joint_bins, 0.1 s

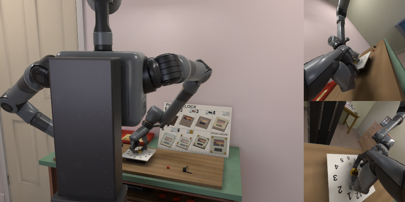R joints 79 45 -122 89 -28 38 64, 404 -57 873, 0 -1 -100, -57 82 -1, 9, tips 17 28 107, 25 63 108, 6 45 64, -14 43 57. L joints 26 62 -86 108 27 23 9, 378 35 873, 16 -60 -79, -20 76 -62, 0, tips 23 -44 81, 23 -47 124, 6 -44 75, -13 -40 66. Torso joints 774. Base. Camera -789 -277 1406, 97 12 -21, 13 -99 1

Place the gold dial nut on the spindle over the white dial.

123 139 127 146 133 92 149 0 128 128 128 128 128 128 128 128 128 128 128 128 128 128 128 128 128 128 128 0 128 128 128 128 128 128 128 128 128 128 128 128 128 128 128 128
